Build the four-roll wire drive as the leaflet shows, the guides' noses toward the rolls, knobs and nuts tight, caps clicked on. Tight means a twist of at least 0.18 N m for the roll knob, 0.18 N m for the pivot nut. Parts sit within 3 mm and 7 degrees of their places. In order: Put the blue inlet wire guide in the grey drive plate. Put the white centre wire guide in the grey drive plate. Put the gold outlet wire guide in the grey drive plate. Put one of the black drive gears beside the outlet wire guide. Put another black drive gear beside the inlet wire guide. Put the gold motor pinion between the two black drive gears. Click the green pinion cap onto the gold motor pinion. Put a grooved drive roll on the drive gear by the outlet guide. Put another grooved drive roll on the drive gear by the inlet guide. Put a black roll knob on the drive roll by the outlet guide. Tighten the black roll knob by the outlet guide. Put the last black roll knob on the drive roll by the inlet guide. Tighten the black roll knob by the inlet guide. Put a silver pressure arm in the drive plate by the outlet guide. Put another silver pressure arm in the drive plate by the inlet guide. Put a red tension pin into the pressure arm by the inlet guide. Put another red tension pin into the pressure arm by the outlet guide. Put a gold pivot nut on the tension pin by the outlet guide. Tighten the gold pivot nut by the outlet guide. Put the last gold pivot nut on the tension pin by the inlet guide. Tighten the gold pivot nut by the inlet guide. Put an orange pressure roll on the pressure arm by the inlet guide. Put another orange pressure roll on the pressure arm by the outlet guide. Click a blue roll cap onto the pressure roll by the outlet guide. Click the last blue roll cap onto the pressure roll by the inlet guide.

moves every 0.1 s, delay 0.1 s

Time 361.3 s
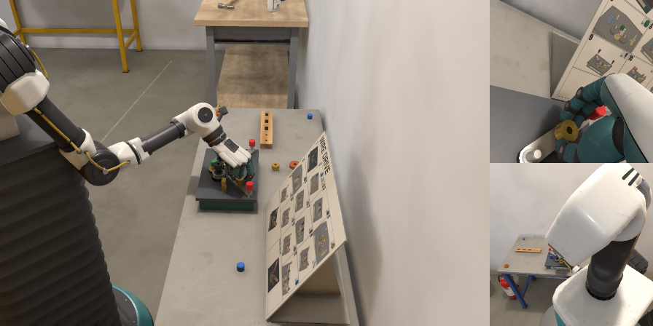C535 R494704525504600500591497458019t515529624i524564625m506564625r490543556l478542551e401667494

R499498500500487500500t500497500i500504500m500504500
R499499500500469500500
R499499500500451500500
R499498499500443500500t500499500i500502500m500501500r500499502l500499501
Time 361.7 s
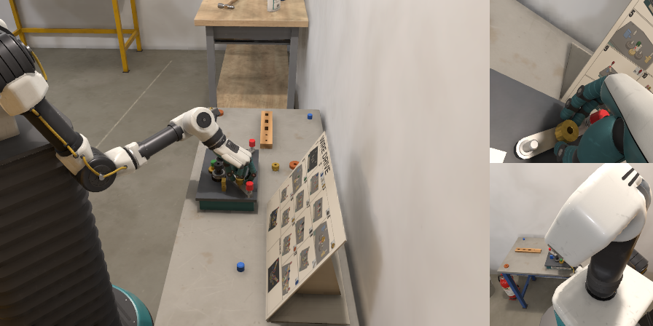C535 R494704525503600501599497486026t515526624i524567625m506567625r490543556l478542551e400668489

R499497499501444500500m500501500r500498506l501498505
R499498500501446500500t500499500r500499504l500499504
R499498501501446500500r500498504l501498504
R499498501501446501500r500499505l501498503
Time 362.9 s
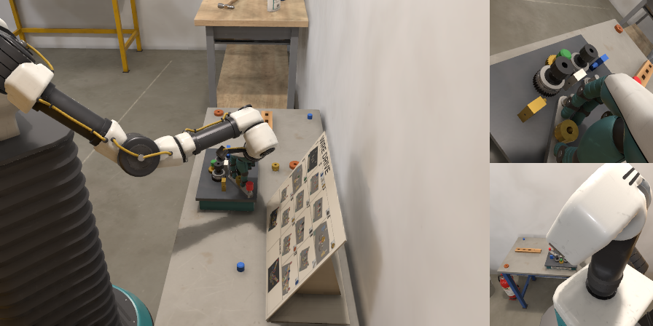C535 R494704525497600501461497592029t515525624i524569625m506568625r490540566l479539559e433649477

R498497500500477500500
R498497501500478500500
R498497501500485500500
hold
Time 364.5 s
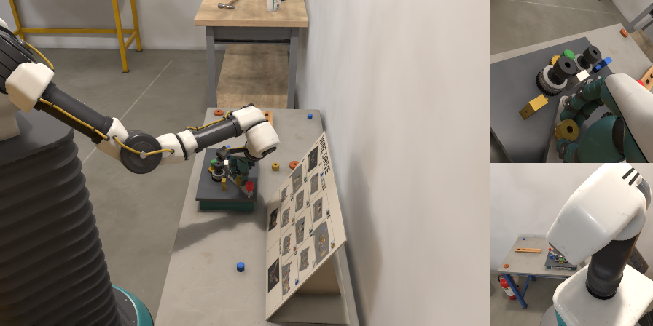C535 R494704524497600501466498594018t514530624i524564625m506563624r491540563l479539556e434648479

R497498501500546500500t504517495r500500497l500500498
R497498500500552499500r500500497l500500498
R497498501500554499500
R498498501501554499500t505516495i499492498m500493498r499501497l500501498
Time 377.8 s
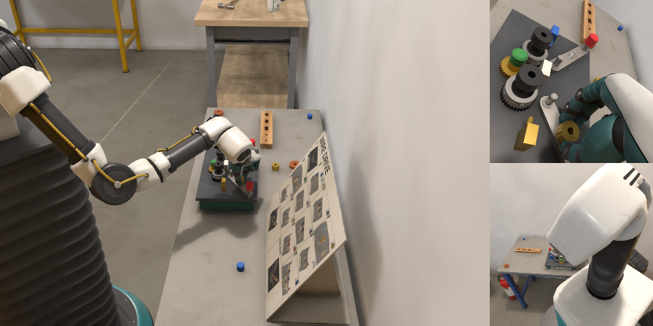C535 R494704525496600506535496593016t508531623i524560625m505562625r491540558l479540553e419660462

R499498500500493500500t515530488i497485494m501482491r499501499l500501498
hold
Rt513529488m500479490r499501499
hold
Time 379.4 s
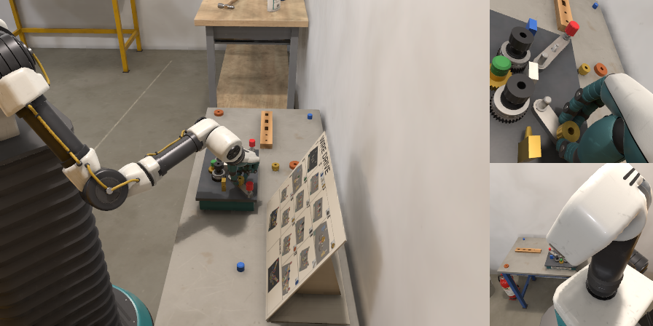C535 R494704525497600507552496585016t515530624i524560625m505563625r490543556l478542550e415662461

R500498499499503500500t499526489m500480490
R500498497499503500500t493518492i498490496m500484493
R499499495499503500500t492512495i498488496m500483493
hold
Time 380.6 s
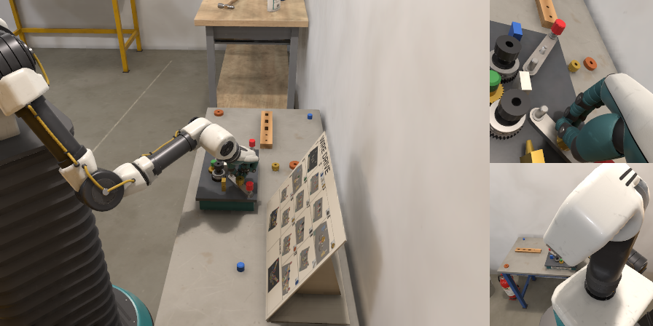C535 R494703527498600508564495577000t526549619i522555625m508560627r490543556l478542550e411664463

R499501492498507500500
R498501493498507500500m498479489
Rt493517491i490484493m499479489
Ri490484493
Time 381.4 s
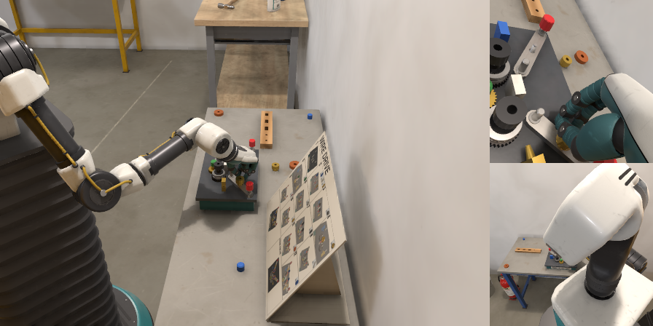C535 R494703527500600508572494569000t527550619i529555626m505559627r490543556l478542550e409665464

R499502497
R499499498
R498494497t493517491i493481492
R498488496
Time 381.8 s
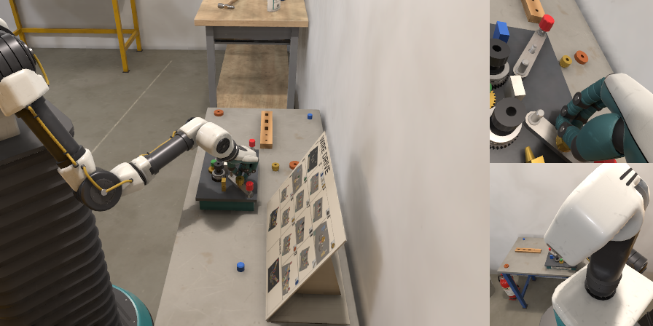C535 R494703527500600508572495569000t526550619i526556626m506557627r490543556l478542550e409666465

R498484496i495480491
R497484497
R497487498i498479491m499490494
R499490501t497517491m500499500
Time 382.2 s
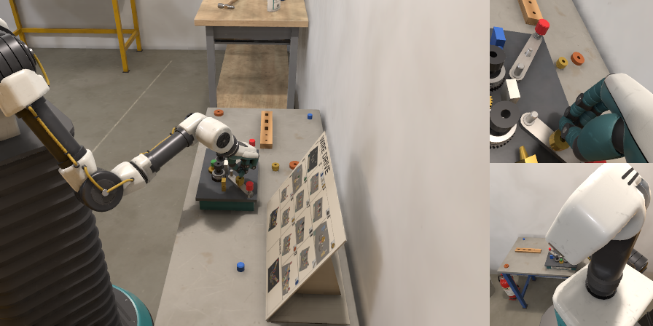C535 R494699526499600507572496569000t522551619i521557626m505542619r490543556l478542550e410665464

Ri497478491
hold
hold
Rt501515492i493483492r500501500
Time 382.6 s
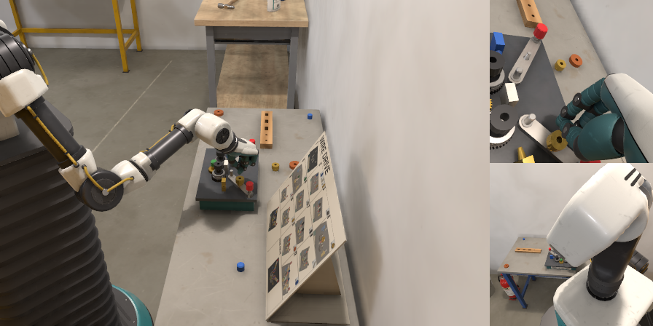C535 R494696526499600507572496569000t518552619i527554626m505538617r490543556l478542550e411664464

Rt502507497i495492497m500501502r500501499l500501499
R499498500497494499500t500500499i497497499m500506503r500500501l500500501
R499499500494487499500t499484504i500511503m500519506r500498504l501498503
R499499500494482499500t498470505i503519502m500530506r500497509l501497507
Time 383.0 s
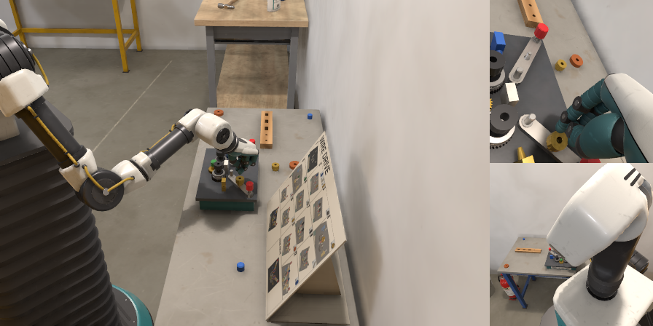C535 R494696526500600505570497571000t515555618i524549625m505540619r490543555l478542550e412664464

R499500500497481499500t498468506i502520502m500528507r500498506l501498505
R499499499499481500500t496470506i501513502
R499499498500481500500t499489501i499507500m501508501r500500502l500500502
R499499498500480500500m501504501r500500502
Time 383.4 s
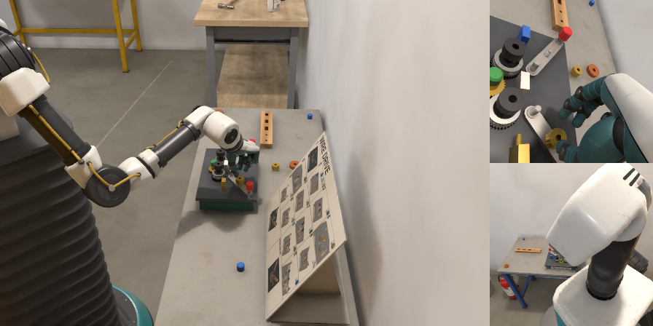C535 R494697525500600500550500586027t514526623i526568627m505568624r490540563l479539556e416662464

R499500498500481500500t501499501i499502499r500500502l500500502
R499499499501481500500r500500502l500500502
R498499499500482500500i499500499
R499500500500487500500t501501501i499500499m500499500
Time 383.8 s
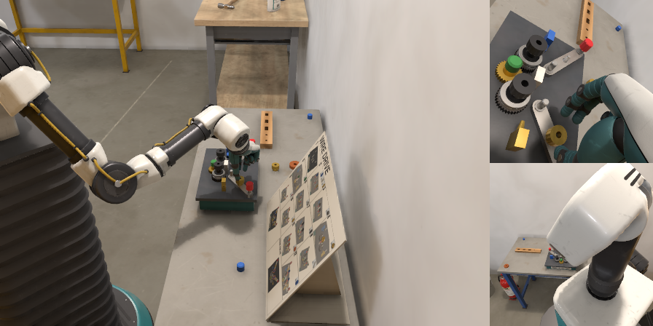C535 R494697525500600500525500597034t514522624i525571626m506571625r490540565l478539559e421658463

R499503500
R499505500
R498508500500500500500
R498509500
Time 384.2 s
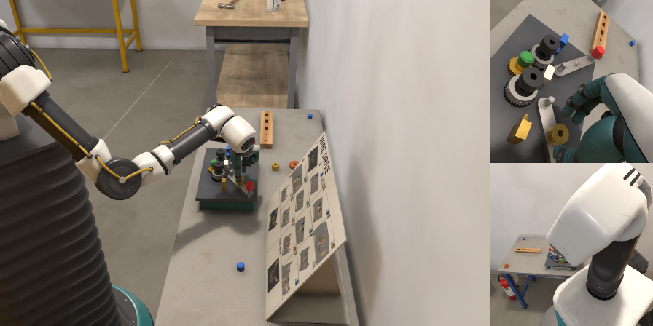C535 R494699525500600500514500599033t515523624i524571625m506570625r490540566l478539560e423657464

R498509500
R499507500
R499505500
R499502501
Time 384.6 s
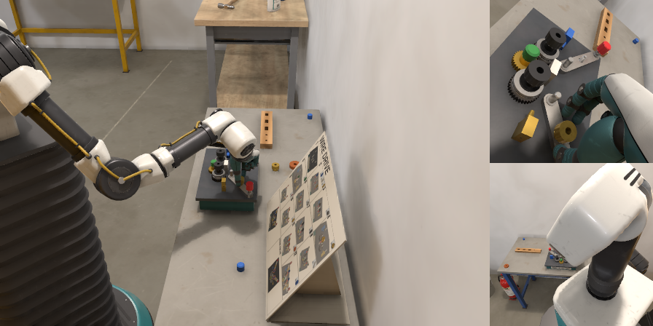C535 R494703524500600500514500599033t515523625i524571625m506570625r490540566l478539560e422658465

hold
hold
R499498500
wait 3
R500498500
hold
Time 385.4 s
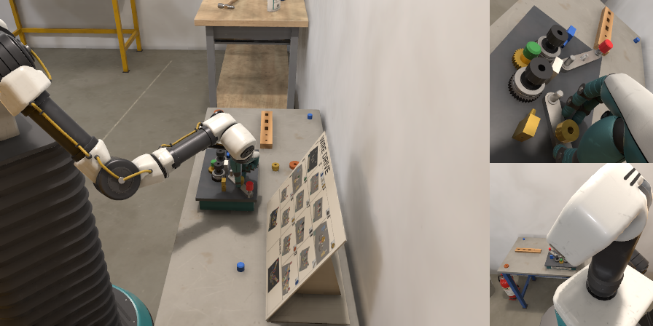C535 R494704525500600500514500599033t515523625i524571625m506570625r490540566l478539560e422658466

hold
hold
Rt500505500i500495500m500495500
hold
Rt500505500i500495500m500495500
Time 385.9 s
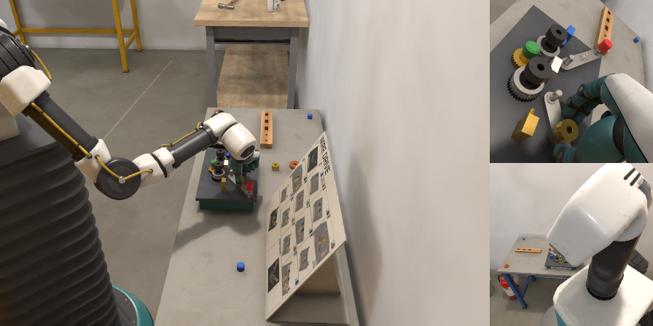C535 R494704524500600500514500599028t515525625i524568625m506568625r490540566l478539560e422658466

Rt500505500i500495500m500495500
Rt500505500i500495500m500495500
Rt500503499i499498499m500499499
Rt501515495i498493498m500493497r500500498l501500498
R499499500t503528489i498487495m500488494r500500497
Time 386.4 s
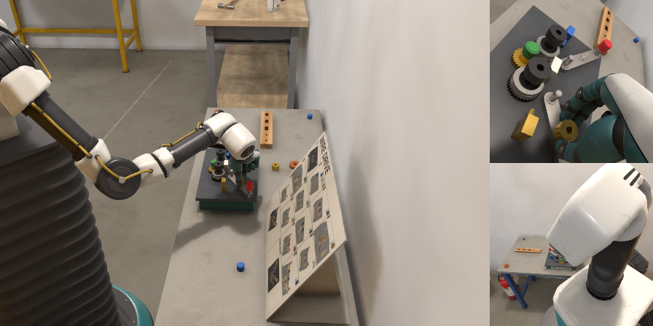C535 R494704525500600500514500599020t515529625i524564626m506564626r490540566l478539560e422658466

Rt504533486i498484494m500485493r500500497l501500497
Rt504531486r500500497
Rt504531486i497483494m499485493r500500497l501500498
Rr500500497l500500498
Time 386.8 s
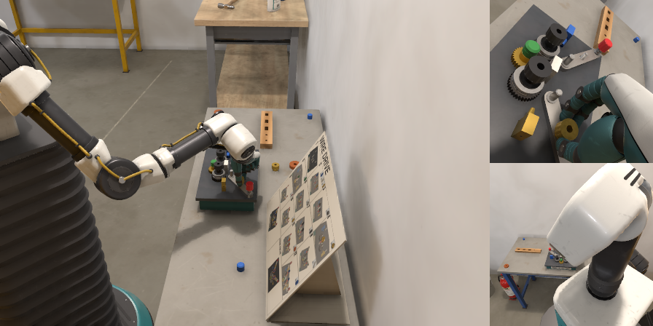C535 R495704524500600500514500599017t515531624i525564625m507563625r490540563l479539557e422658466

Rr500500497l500500498
hold
R498498501500502500500r500501497l500501498
R498498501500506500500
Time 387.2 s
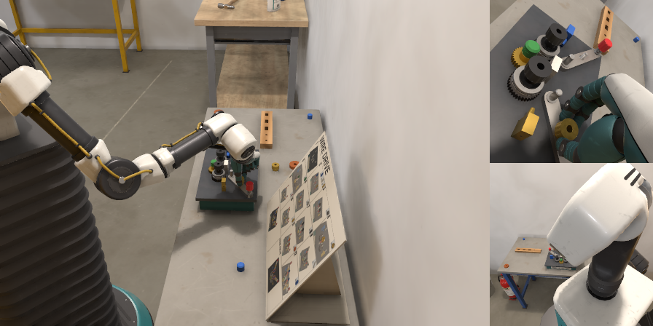C535 R495704524500600500514500599016t515531624i525563625m506562625r490540560l479539554e422658466

R498498501500508500500
R499498501500508500500r500501499l500501498
R499498501500508500500
R499498501500509500500
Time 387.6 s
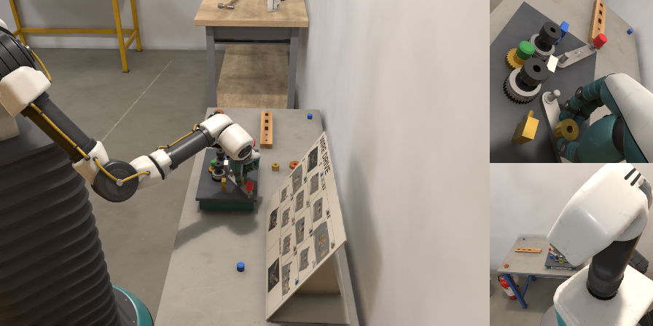C535 R494704524500600500523500597016t514531624i525563625m506562625r490541557l478541552e420659465

R499498501500509499500r499501499
R499498501500509499500
R499498501500509500500t508532486r499501499
R500498501500509500500
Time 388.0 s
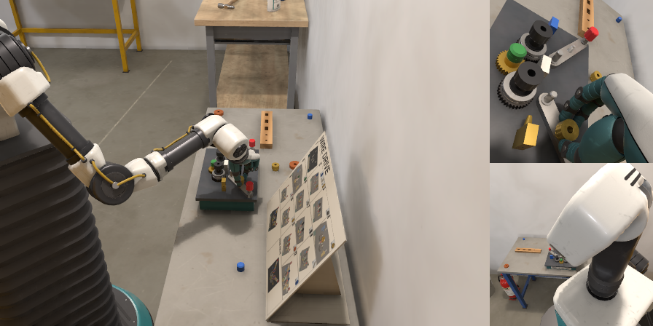C535 R494704524500600500534500594016t511531624i525562625m506563625r490542556l478541551e418661464

R500498501500509500500t511532486
R500498500500509499500
R500498500500507499500
R500498501499505500500
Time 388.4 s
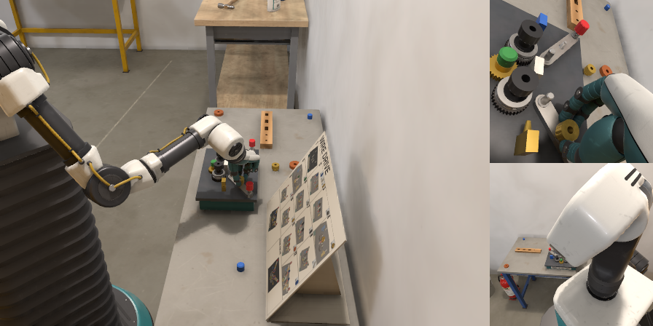C535 R494704525500600501545500589016t510531623i525562625m506563625r489543556l478541551e416662464

R499499501500498500500t513532486m499484493
hold
Rt515532486
hold
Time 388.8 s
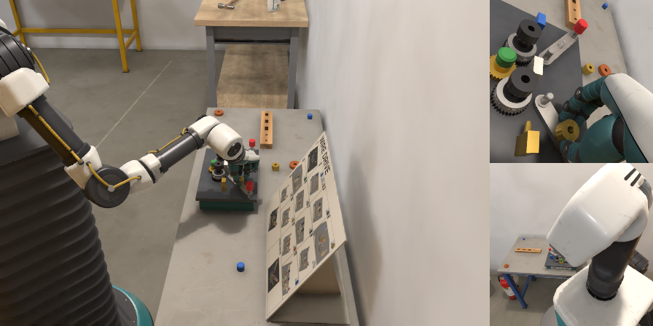C535 R494704525500600501545499589015t510532623i526561625m505563625r489543556l478541551e415662464

hold
R499498501500504500500
R499498501500506500500t515533486i495484494m500486494
R499498501500507500500
R499498501500507500500
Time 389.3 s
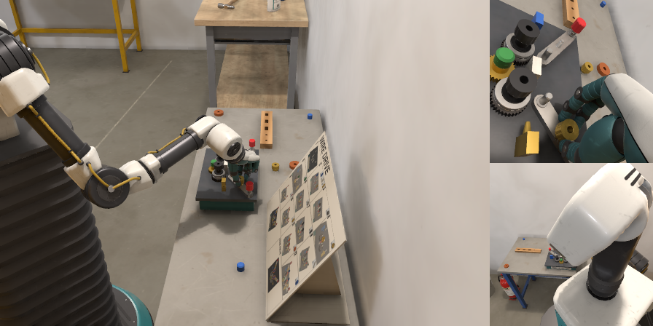C535 R494704524500600501548499588015t511531624i526562625m505562624r489543556l478541551e415662464

R498499501500498500500t515532485i496481492m501488494
hold
hold
hold
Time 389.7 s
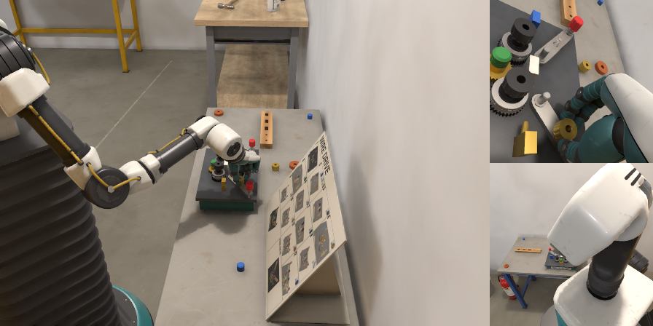C535 R495704524501600501549499587015t513531624i524564625m505560624r489543556l478541551e415662464

hold
R496498502500501500500
R495498502500502500500
R495499502500504501500
R495498503500505501500
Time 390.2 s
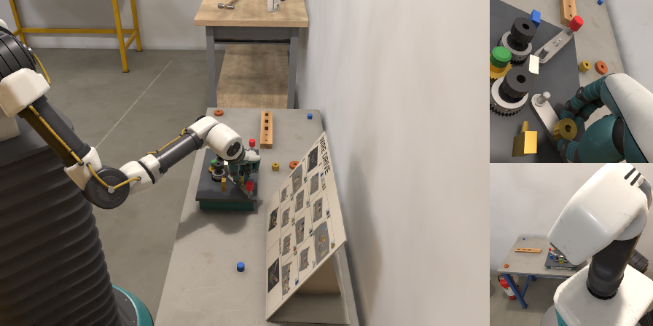C535 R495704524501600500549499587015t513532624i524564625m506560624r489543556l478541551e415663464

R494498503500506500500
R494498503501506500500
R494499503501505500500t515533485m499488495
R495499503500505501500
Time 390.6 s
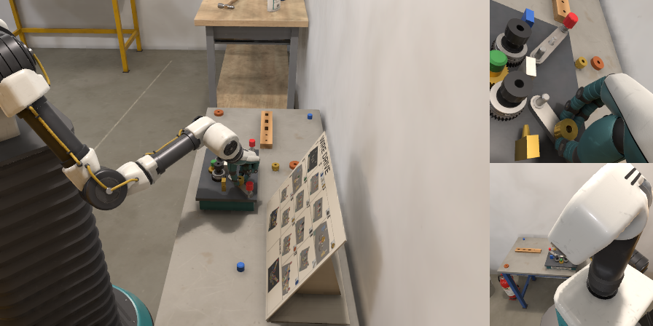C535 R495704524501600500555499584016t516531624i524564625m506561624r489543556l478541551e413664464

hold
hold
hold
R499498500500500500500t505532486i497482493
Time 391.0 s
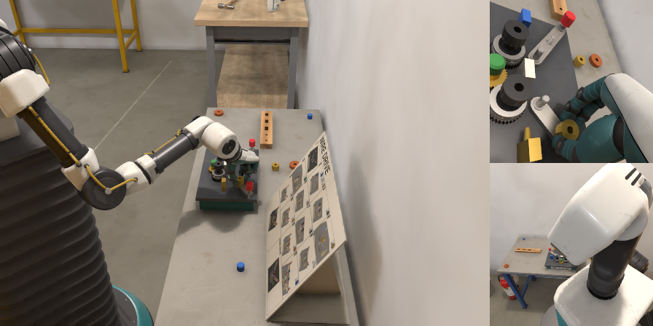C535 R494704525500600500558500581016t520532624i523563625m504561625r489543556l478541551e412664465

Rt490519491i499488495m501486493
Rt490509496i499488496m501486493
Rm500487494
Ri499486496
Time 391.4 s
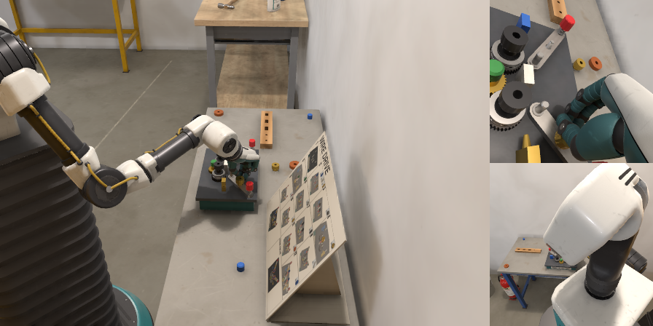C535 R494704526500600501558499582000t529553616i522558624m506558624r489543556l478541551e413664465

Rt493509496i499487495
R496500495t491499501i499494498m500494497r500500502l500499501
R495500496499501500500t489480506i500506501m501506500r501498506l500499503
Rt490468507i501514501m501513501r501497507l500499505
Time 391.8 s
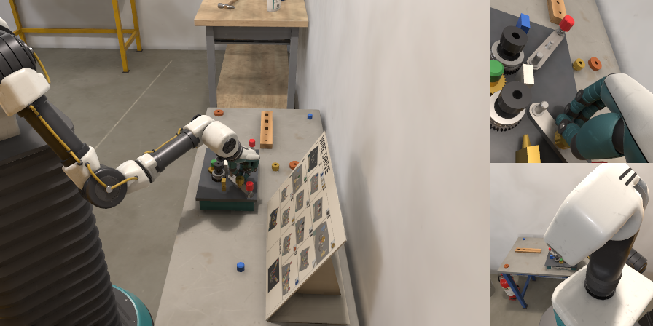C535 R494704526500600501558499582000t529553617i523558624m505558624r489542556l478541551e413664465

Rt489465507i501513501m501513501r500499507l501499504
Rt487465506r500500504
Rt490485501m501502500r500500502l500500502
Rt496500500r500500501l500500502
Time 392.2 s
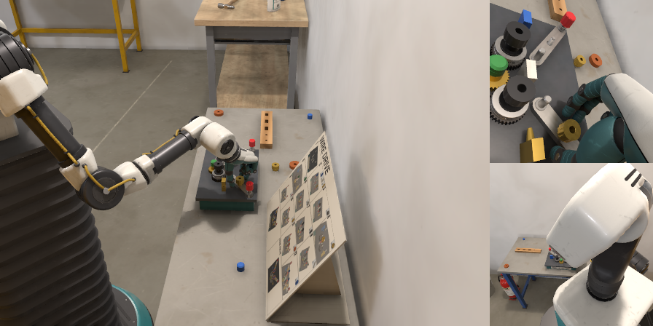C535 R494704524500600501559499581041t516516624i523572626m506572625r490540565l479539556e412664464

Rt500507500i500499500m500499500
Rl500500502
R498497500
Rl501500501
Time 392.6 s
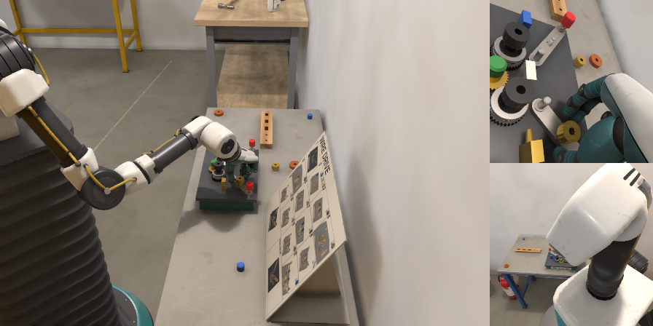C535 R494704525500600501559499581035t514521624i523571626m506571625r490540566l478540559e412664465

R499494500
R499483500
R501472504500503500500
R508471516500514500500
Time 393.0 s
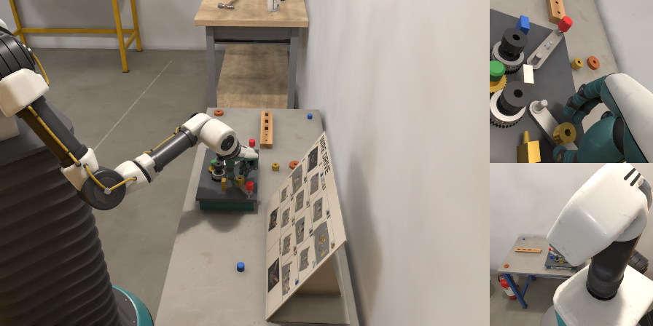C535 R494700525500600501559499581034t515522624i523571626m506571625r490540566l479540559e412664464

R516479530500525501500
R521495540500531501500
R522509541499530500500
R516518532499521499500
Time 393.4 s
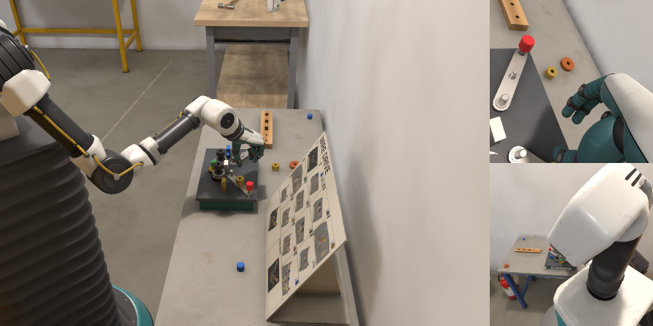C535 R500695537499600501582500557034t515522624i523571626m506571625r490540566l479540559e414664480

R509518520499512499500
R503512508
hold
hold
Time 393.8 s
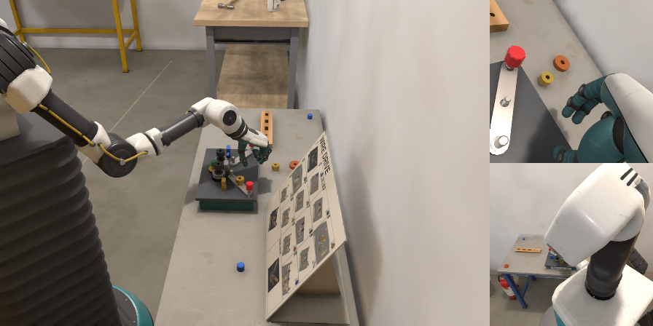C535 R504701544499600500590500543034t515522624i523571626m506571625r490540566l479540559e413661494

hold
hold
hold
hold
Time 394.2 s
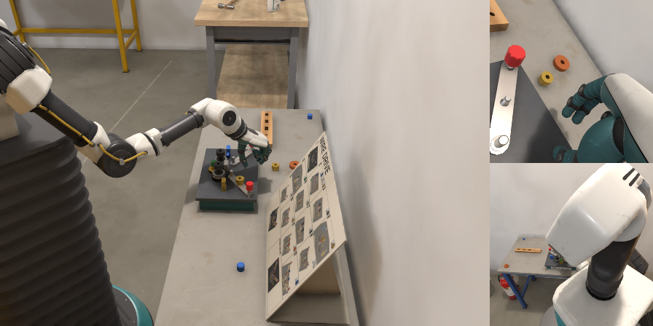C535 R504701544500600500590500544034t515522624i523571626m506571625r490540566l479540559e413661494

B502503497
B506509492
B510515487
B514520483
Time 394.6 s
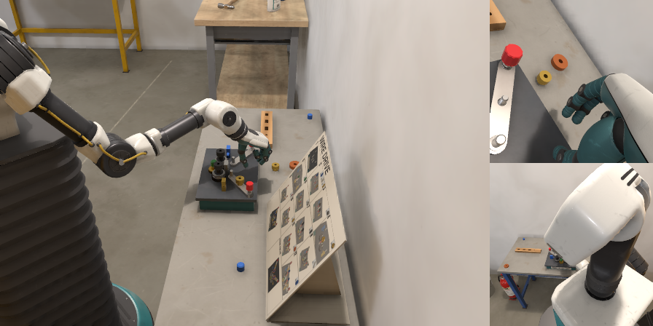C535 R505701543500600501591500542034t515522624i523571626m506571625r490540566l479540559e413661496

B519526478
B523531474
B526536470
B529540466
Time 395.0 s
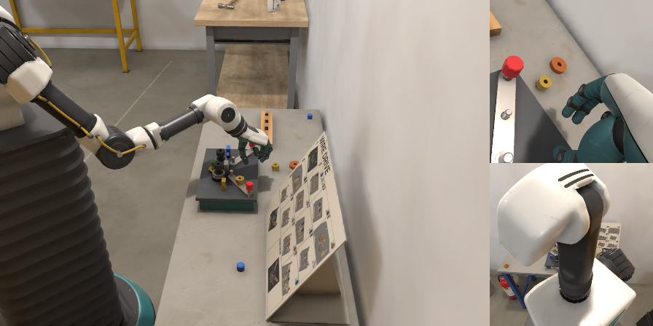C535 R505701547500600500593500536034t515522624i523571626m506571625r490540566l479540559e411661504

B532544462
B534547459
B537550456
B539552454
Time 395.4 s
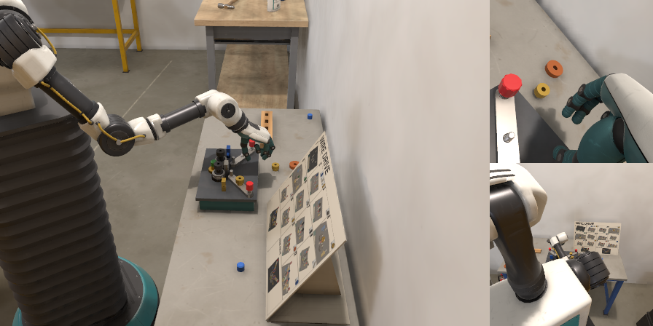C535 R507701551500600500597500524034t515522624i523571626m506571625r490540566l479540559e408661520

B541555452
B543557450
B543557450
B543557450
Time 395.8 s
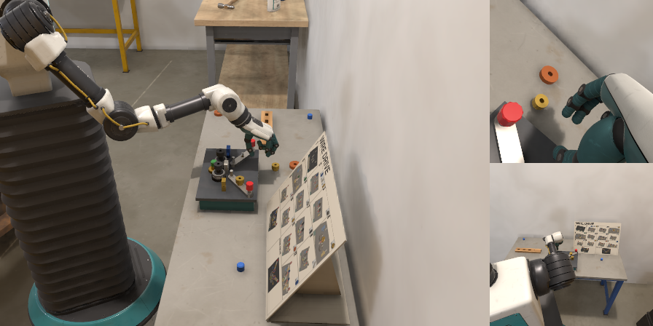C535 R511701557500600500600500510034t515522624i523571626m506571625r490540566l479540559e408661539

B543558450
B543558449
B542556451
B541554453
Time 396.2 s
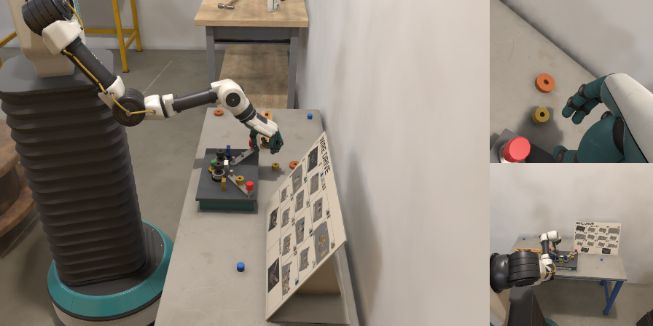C535 R515701561500600500600500494034t515522624i523571626m506571625r490540566l479540559e411661560

B538551456
B536549457
B533545461
B531542464
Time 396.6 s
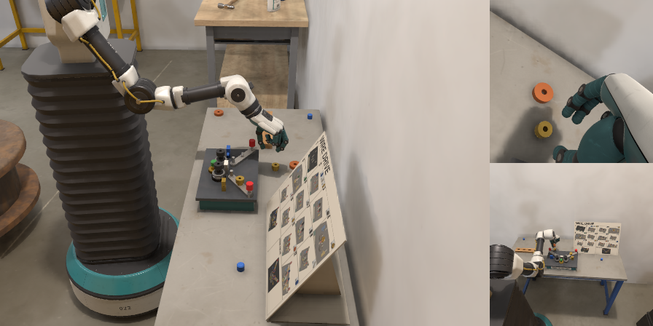C535 R520701565500600500598500481034t515522624i523571626m506571625r490540566l479540559e416661578

B528537467
B524533471
B520528476
B516522481
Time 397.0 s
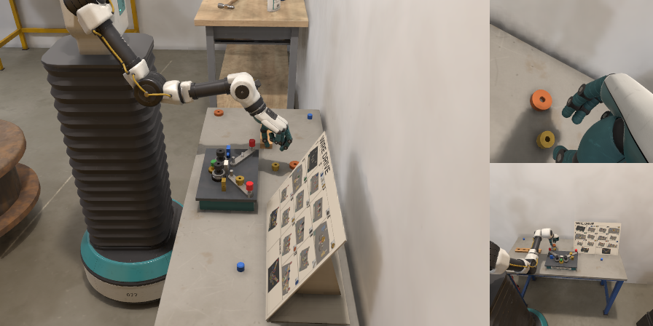C535 R523701567500600500596500473034t515522624i523571626m506571625r490540566l479540559e422661590

B512517485
B508512490
B504506495
hold
